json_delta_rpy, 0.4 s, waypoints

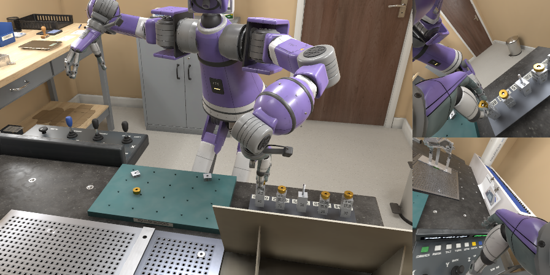R 350 -332 272, 0 0 -100, 95 -30 0, 96, tips 15 -12 123, 21 106 124, 4 106 125, -13 107 122. L 441 350 107, 0 0 -100, 97 23 0, 13, tips 16 -32 124, 24 -60 125, 6 -60 125, -10 -43 56. Camera 1225 640 695, -76 -44 -48, -50 87 -1

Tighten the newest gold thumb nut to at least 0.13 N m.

{"right": {"position": {"x": 0.2, "y": -0.4, "z": -0.2}}, "left": {"position": {"x": 0.9, "y": 0.3, "z": 1.0}, "rotation": {"roll": 0.4, "pitch": -0.1, "yaw": 2.7}, "grip": 0.16, "thumb": {"thumb_x": 0.1, "thumb_y": 1.7, "thumb_z": 0.1}, "index": {"index_x": 0.1, "index_y": -1.4, "index_z": 0.2}, "middle": {"middle_x": 0.0, "middle_y": -1.5, "middle_z": 0.4}, "ring": {"ring_x": 0.0, "ring_y": 0.0, "ring_z": -0.1}}}
